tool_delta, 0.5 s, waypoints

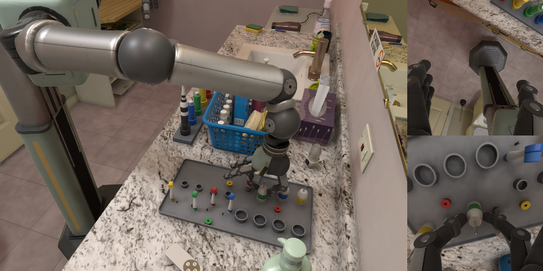R 163 616 510, -4 100 2, -88 -5 48, 22, tips 0 -21 144, 23 102 129, 0 19 146, -23 103 129. L -203 324 1109, 0 100 0, 6 0 -100, 126, tips 0 76 145, 23 -74 147, 0 -74 147, -23 -74 147. Base. Camera 670, 0 64 77, 100 0 0

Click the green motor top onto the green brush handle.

R500501463500500500479t500532484i500494505m500457473r500493506 L500500500 B500500500
